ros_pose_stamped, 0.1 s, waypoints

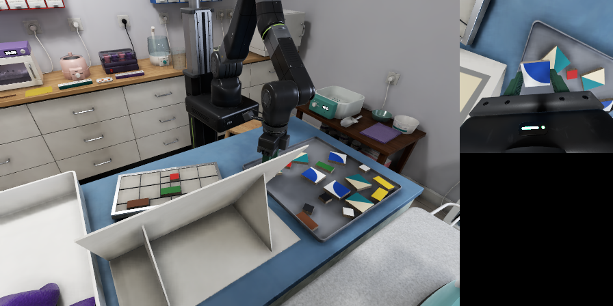R 561 -230 63, 0 0 -100, -34 94 0, 56. Base. Camera 944 -711 541, -62 52 -58, 64 77 1
pose: {position: {x: 0.5610, y: -0.2299, z: 0.0635}, orientation: {x: -0.174, y: 0.985, z: 0.000, w: 0.002}}
gripper: {position: 0.0562}
base: {forward: 0.0000, left: 0.0000, turn_left: 0.000}

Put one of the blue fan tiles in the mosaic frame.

pose: {position: {x: 0.4819, y: -0.2943, z: 0.0635}, orientation: {x: -0.085, y: 0.996, z: -0.002, w: 0.000}}
gripper: {position: 0.0466}
base: {forward: 0.0007, left: 0.0002, turn_left: 0.000}
